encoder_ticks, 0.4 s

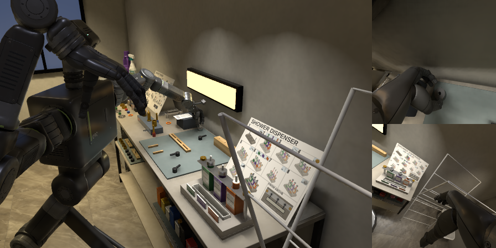R joints 110 67 -41 102 -75 116 -162, 321 -341 549, 0 0 -100, 89 45 0, 96, tips 15 -12 123, 21 106 124, 4 106 125, -13 107 122, -28 104 102. L joints 69 88 -107 56 77 -28 70, 301 822 56, 14 -3 -99, -21 -98 0, 42, tips 16 -19 124, 23 -75 126, 6 -75 125, -10 -40 66, -21 -39 60. Torso joints 301. Base. Camera 596 -845 736, -21 90 -37, 98 22 -2
3296,2810,1586,3209,1198,3362,206,96,15,-12,123,21,106,124,4,106,125,-13,107,122,-28,104,102,2832,3047,836,2682,2922,1726,2849,42,16,-19,124,23,-75,126,6,-75,125,-10,-40,66,-21,-39,60,301,0,0,2048

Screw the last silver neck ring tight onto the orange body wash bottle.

3296,2810,1586,3209,1198,3362,206,96,15,-12,123,21,106,124,4,106,125,-13,107,122,-28,104,102,2818,3034,829,2670,2929,1741,2856,42,16,-18,124,23,-75,126,6,-75,125,-10,-40,66,-21,-39,60,301,0,0,2048
